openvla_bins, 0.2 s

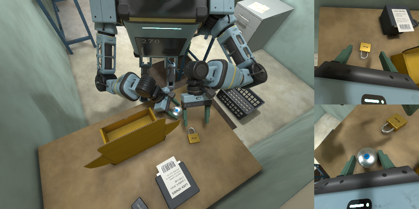R 94 29 689, 67 50 55, -24 84 -48, 65. L 162 71 583, 9 95 29, -99 12 -9, 80. Base. Camera 638, 2 -49 -87

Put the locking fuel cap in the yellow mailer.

128 128 129 128 128 128 109 128 128 128 128 128 128 185 128 128 128
